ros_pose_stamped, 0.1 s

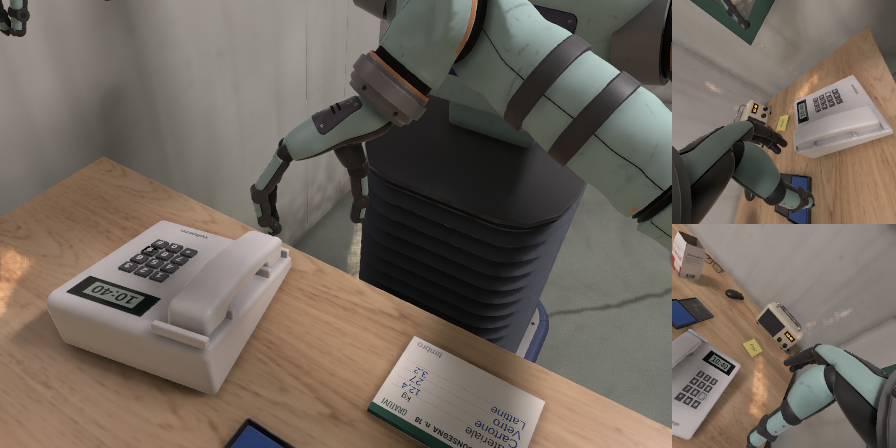R 497 -301 315, 0 0 -100, 100 0 0, 81, tips 13 -10 103, 18 89 104, 3 90 105. L 487 -26 188, 16 9 -98, -68 73 -4, 63, tips 13 -1 105, 18 -77 105, 3 -77 105. Camera 797 179 513, -64 -38 -67, -53 85 3
right_pose: {position: {x: 0.4966, y: -0.3006, z: 0.3145}, orientation: {x: -0.707, y: -0.707, z: 0.000, w: 0.001}}
right_gripper: {position: 0.0806}
right_thumb: {thumb_x: 0.0126, thumb_y: -0.0103, thumb_z: 0.1033}
right_index: {index_x: 0.0178, index_y: 0.0890, index_z: 0.1043}
right_middle: {middle_x: 0.0034, middle_y: 0.0896, middle_z: 0.1053}
left_pose: {position: {x: 0.4873, y: -0.0265, z: 0.1877}, orientation: {x: -0.366, y: 0.926, z: 0.011, w: 0.090}}
left_gripper: {position: 0.0632}
left_thumb: {thumb_x: 0.0130, thumb_y: -0.0013, thumb_z: 0.1046}
left_index: {index_x: 0.0181, index_y: -0.0772, index_z: 0.1050}
left_middle: {middle_x: 0.0035, middle_y: -0.0769, middle_z: 0.1051}

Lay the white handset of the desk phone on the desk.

right_pose: {position: {x: 0.4967, y: -0.3007, z: 0.3145}, orientation: {x: -0.707, y: -0.707, z: 0.000, w: 0.001}}
left_pose: {position: {x: 0.4858, y: -0.0584, z: 0.1761}, orientation: {x: -0.295, y: 0.950, z: 0.012, w: 0.102}}
left_gripper: {position: 0.0635}
left_thumb: {thumb_x: 0.0132, thumb_y: -0.0015, thumb_z: 0.1044}
left_index: {index_x: 0.0182, index_y: -0.0775, index_z: 0.1050}
left_middle: {middle_x: 0.0035, middle_y: -0.0773, middle_z: 0.1048}
